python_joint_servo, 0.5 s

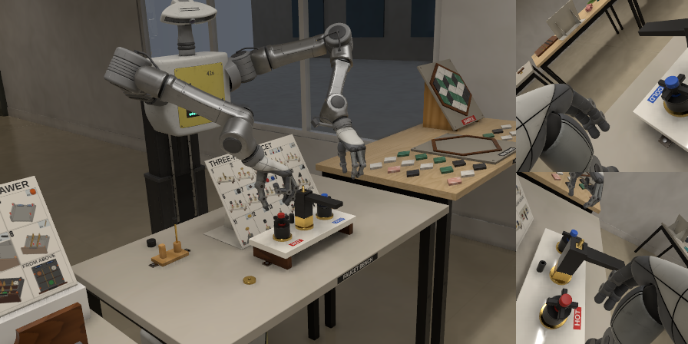R joints 95 57 -108 91 132 -30 -41, 695 -187 198, 0 0 -100, 37 93 0, 46, tips 13 19 134, 26 82 136, 7 82 135, -11 44 71. L joints 95 64 -126 117 26 -34 101, 640 214 172, 0 0 -100, -97 26 0, 46, tips 14 -20 134, 26 -82 136, 7 -82 135, -11 -44 71. Torso joints 806. Base. Camera 1692 -1122 717, -72 63 -30, 67 74 -6
right.servo_j([1.654, 0.989, -1.883, 1.595, 2.312, -0.516, -0.721])
right.gripper.move(0.046)
right.move_thumb(0.013, 0.019, 0.134)
right.move_index(0.026, 0.082, 0.136)
right.move_middle(0.007, 0.082, 0.135)
right.move_ring(-0.011, 0.044, 0.071)
left.servo_j([1.663, 1.116, -2.202, 2.039, 0.446, -0.588, 1.764])
left.gripper.move(0.046)
left.move_thumb(0.014, -0.020, 0.134)
left.move_index(0.026, -0.082, 0.136)
left.move_middle(0.007, -0.082, 0.135)
left.move_ring(-0.011, -0.044, 0.071)
torso.move(0.806)
base.move(0.000, 0.000, 0.000)

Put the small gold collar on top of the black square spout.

right.servo_j([1.553, 1.071, -1.985, 1.588, 2.260, -0.336, -0.637])
right.move_thumb(0.014, 0.019, 0.134)
right.move_middle(0.007, 0.083, 0.136)
right.move_ring(-0.011, 0.044, 0.070)
left.servo_j([1.665, 1.115, -2.203, 2.039, 0.449, -0.587, 1.763])
left.gripper.move(0.047)
left.move_thumb(0.014, -0.019, 0.134)
left.move_middle(0.006, -0.082, 0.135)
